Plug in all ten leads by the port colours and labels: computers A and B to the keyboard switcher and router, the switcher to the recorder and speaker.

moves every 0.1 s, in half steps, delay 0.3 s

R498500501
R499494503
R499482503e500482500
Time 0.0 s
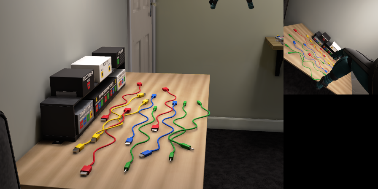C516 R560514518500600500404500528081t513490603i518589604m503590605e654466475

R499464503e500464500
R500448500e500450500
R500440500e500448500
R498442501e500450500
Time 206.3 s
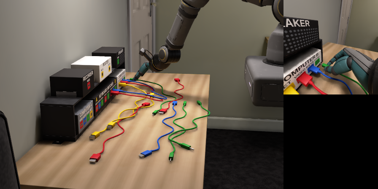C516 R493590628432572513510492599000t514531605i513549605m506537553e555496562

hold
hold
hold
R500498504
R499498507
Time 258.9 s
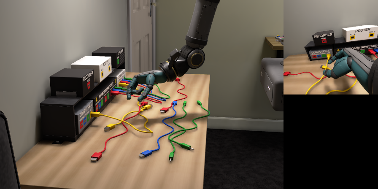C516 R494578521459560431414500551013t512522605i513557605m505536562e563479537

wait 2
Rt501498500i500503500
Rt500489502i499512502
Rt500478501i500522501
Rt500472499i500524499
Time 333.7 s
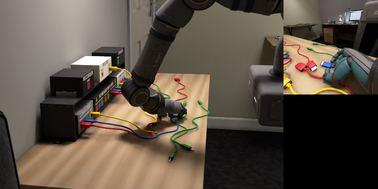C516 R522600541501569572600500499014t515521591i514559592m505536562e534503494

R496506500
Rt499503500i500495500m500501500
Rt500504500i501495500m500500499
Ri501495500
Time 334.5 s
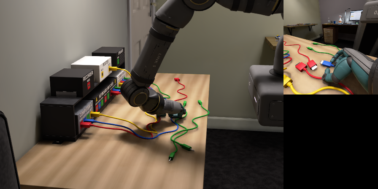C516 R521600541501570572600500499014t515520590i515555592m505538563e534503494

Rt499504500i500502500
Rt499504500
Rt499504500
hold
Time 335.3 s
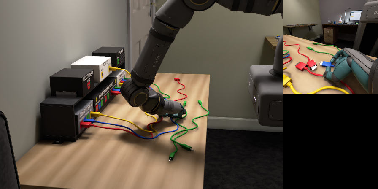C516 R521600541501570572600499499007t515526591i515554592m505537563e534503494

Rt499502498i500496498m500499499
Rt500506496i501492496m500500497
Rt500509495i502490495
hold
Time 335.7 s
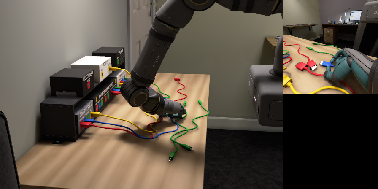C516 R521600541501570572600499499007t515527591i515554592m505537563e534503494

Rm501500497
hold
hold
Rt500509496m500500497
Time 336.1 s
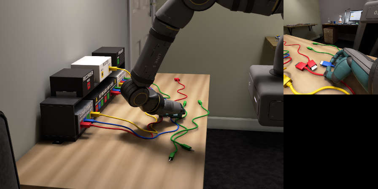C516 R521600541501570572600499499005t516527590i516552591m505538561e534503494

hold
hold
hold
Ri501491496m500500498
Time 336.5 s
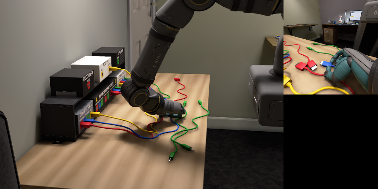C516 R522600541501570572600499499005t515527590i516552591m505539559e534503494

R498502501
R498494501
R498482501
R496464502501498502500
R492450501501490502500m501500498
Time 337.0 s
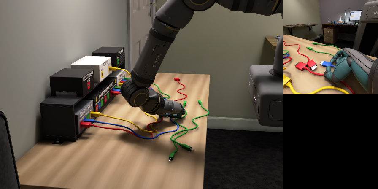C516 R521600541501570572600499499006t515527590i515552591m505540557e534503494

R480446500501476502500
R471456500499464503500
R468472501498458501500m500499499
R466488502498456501500
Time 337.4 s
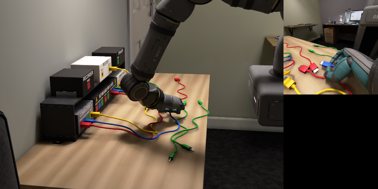C516 R521596541500570572600500500006t515527590i515552591m505539556e535498494

R466494502501456502500e506482471
R466496502499454503500m500499499e506484469
R466496502499456503500
R466498502498456501500
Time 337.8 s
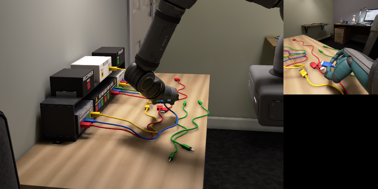C516 R515589541481570569597501525005t515527590i515552591m506539554e537491490

R466498502498456501500
R466496502498454501500
R466496502499454503500
R464496503496456502500
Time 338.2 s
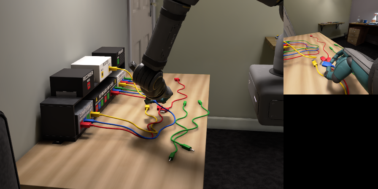C516 R508589541464570562588503548005t515527590i515552591m506538553e538488485

R465496505496456502500
R465496505498456501500
R466496502498454501500
R461498502498456501500
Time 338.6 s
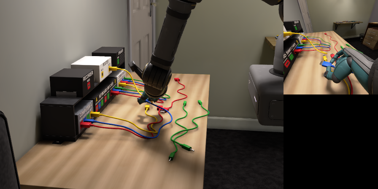C516 R501588540446570546568504573005t515527590i515552591m506538553e540486481

R451502504498456501500
R442508509498460501500
R433514513498468501500
R433520513498480501500
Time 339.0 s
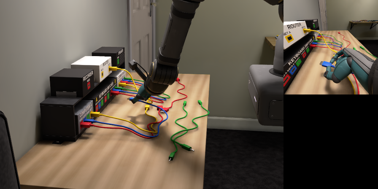C516 R493587540435571528545506589005t515527590i515552591m506538553e540485479

R440520512
R453516508500496500500
R468510506e492526497
R482506504e496516495
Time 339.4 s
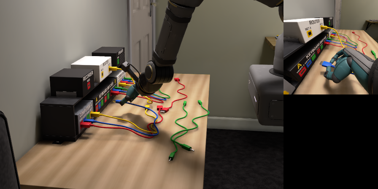C516 R484589541431571514526506596005t515527590i515552591m506538553e538490481

hold
hold
hold
hold
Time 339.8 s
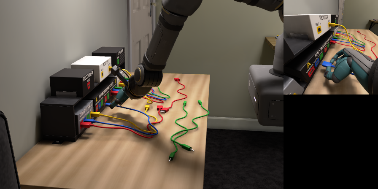C516 R475592543430571512524506597005t515527590i515552591m506538553e536495482

R496500502
R493502503501500497500
R491502504503500497500
R490500502503500497500
hold
R495500502502500499500
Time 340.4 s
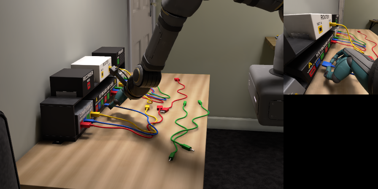C516 R474593543431571512524506597005t515527590i515552591m506538553e536496481

R495500502
hold
R496498502
R496498502
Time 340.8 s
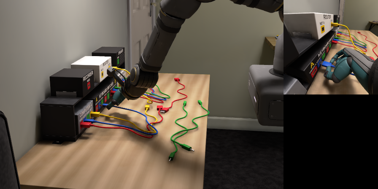C516 R473593543432572513524505597005t515527590i515552591m506538553e536497481

hold
hold
hold
hold
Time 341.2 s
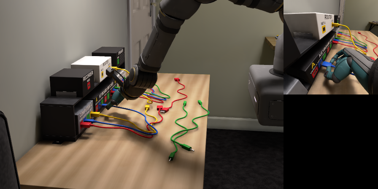C516 R472593543432572514524504597005t514528590i515552591m506538553e536497481

R496500500t502512495i502489495
R494500501t503517491i504484491
R494500501t503518490i504483490
Rt503519489i504482489
hold
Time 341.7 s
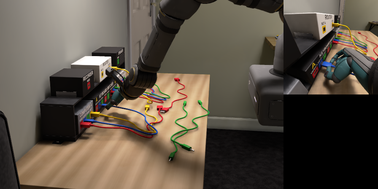C516 R472593543432572514524504597005t514528590i515552591m506538553e536497481

hold
hold
hold
R496498500
